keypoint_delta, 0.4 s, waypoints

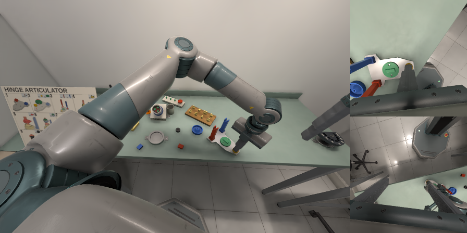R 419 264 149, 0 100 0, -90 0 43, 128. L 301 528 277, 0 100 0, 59 0 -81, 0. Base. Head 25 47. Camera 562, 0 73 68, 100 0 0

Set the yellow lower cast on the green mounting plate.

R499499499501500501501501501 L508446516501501500501501500 B500500500
